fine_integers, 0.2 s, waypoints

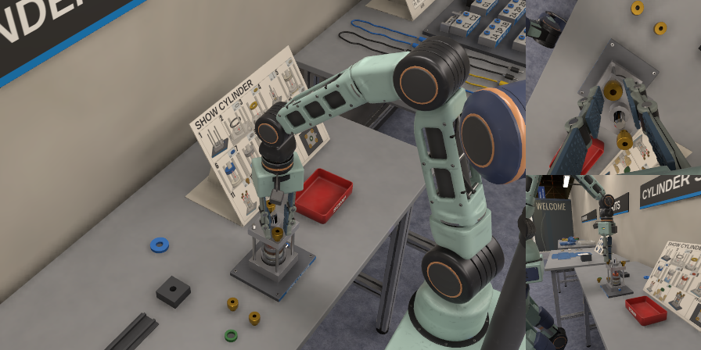R 428 -36 187, -1 0 -100, 70 71 0, 31. Camera -104 858 1289, 40 -62 -67, -85 -53 -1
42832,-3588,18697,-11917,-29008,10,3143

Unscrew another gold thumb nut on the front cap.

42830,-3607,18631,-18300,-25468,-6,3825
